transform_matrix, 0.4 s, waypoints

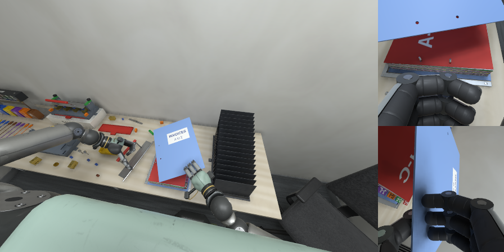R 382 60 194, 72 63 -27, -1 41 91, 0, tips 0 -24 144, 23 -12 127, 0 -11 127, -23 -11 126. L 419 365 153, 15 -76 -64, -99 -8 -14, 55, tips 0 94 133, 23 22 98, 0 22 98, -23 22 98. Base. Head 10 50. Camera 129 16 797, 63 11 -77, 17 -98 0
right matrix: -0.692 -0.009 0.722 0.382 0.658 0.405 0.635 0.060 -0.298 0.914 -0.275 0.194; gripper: 0.000; thumb: 0.000 -0.024 0.144; index: 0.023 -0.012 0.127; middle: 0.000 -0.011 0.127; ring: -0.023 -0.011 0.126
left matrix: -0.054 -0.988 0.146 0.419 -0.649 -0.076 -0.757 0.365 0.759 -0.136 -0.637 0.153; gripper: 0.055; thumb: 0.000 0.094 0.133; index: 0.023 0.022 0.098; middle: 0.000 0.022 0.098; ring: -0.023 0.022 0.098
base: 0.000 0.000 0.000
head: 0.176 0.872

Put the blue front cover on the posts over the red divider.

right matrix: -0.493 0.174 0.853 0.349 0.851 0.302 0.430 0.077 -0.183 0.937 -0.297 0.168; thumb: 0.000 0.008 0.128; index: 0.023 -0.018 0.124; middle: 0.000 -0.019 0.122; ring: -0.023 -0.019 0.119
left matrix: -0.054 -0.988 0.146 0.419 -0.649 -0.076 -0.757 0.365 0.759 -0.136 -0.637 0.154; gripper: 0.054
